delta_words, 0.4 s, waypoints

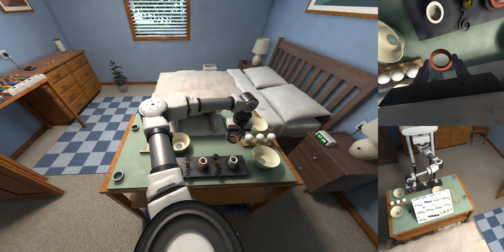R 233 513 426, 0 100 1, -100 0 -1, 53. Base. Head 0 45. Camera 658, 0 71 71, 100 0 0

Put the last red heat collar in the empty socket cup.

R left 7 down 21 near 91 tipaway 0 close 10 B500500500
